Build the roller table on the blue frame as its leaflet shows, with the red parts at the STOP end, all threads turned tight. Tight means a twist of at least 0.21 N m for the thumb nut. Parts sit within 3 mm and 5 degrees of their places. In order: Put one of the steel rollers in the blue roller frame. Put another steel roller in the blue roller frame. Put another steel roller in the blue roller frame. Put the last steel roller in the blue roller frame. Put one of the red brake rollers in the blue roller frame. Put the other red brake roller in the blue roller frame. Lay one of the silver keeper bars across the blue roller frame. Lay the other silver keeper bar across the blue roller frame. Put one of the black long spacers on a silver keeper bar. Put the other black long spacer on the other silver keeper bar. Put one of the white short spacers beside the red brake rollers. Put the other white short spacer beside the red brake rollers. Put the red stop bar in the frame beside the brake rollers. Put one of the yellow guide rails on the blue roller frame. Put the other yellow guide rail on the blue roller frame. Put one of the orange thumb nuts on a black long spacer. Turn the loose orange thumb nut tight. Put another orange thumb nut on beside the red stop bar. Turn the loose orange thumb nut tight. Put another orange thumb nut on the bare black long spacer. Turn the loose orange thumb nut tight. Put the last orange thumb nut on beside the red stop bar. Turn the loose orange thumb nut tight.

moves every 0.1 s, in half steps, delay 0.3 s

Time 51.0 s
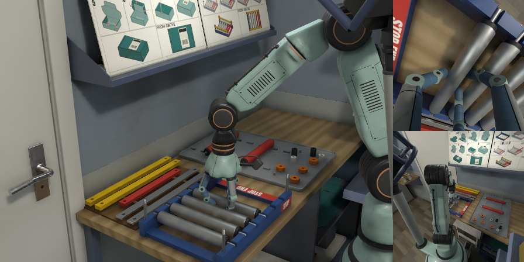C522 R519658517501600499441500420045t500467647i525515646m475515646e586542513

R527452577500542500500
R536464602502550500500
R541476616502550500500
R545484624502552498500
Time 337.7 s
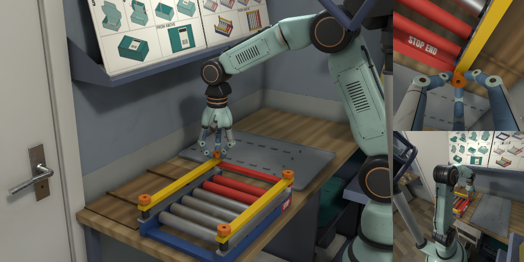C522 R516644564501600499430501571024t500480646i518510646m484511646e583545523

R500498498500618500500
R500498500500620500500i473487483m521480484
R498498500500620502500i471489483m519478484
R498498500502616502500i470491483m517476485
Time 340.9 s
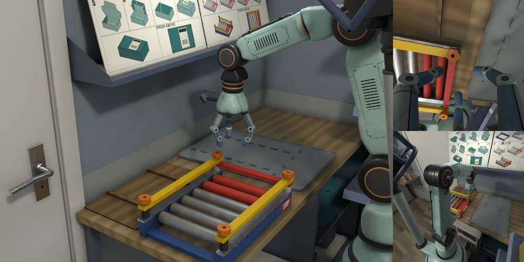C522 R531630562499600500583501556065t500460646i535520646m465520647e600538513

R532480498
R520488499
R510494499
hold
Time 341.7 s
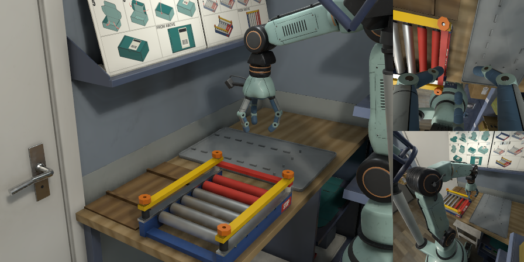C522 R545621561500600499583500556065t500460646i535520646m465520647e608537505

hold
hold
hold
hold
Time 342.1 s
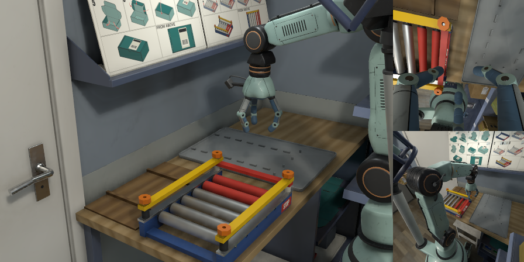C522 R545621561500600499583500556065t500460646i535520646m465520647e608537505

hold
hold
hold
hold
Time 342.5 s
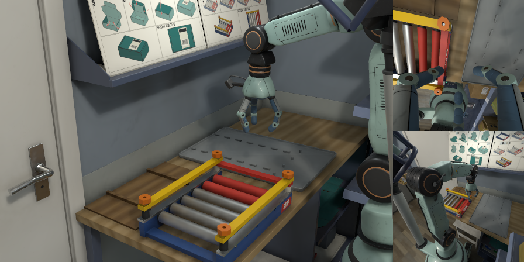C522 R545621561500600499583500556065t500460646i535520646m465520647e608537505

done
